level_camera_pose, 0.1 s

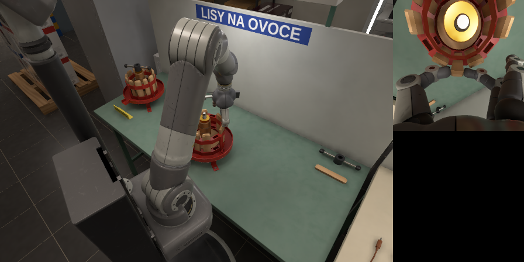R 70 723 802, -1 100 1, -4 -1 100, 25, tips 0 -28 156, 30 110 169, 0 20 157, -30 109 168. Base. Camera 926, -5 70 71, 100 7 0
R518681450499600501496499600025t500500500i500500500m500500500r500500500 B500500500

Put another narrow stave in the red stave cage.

R518681450499600501496499600027t500499500i500501499m500502502
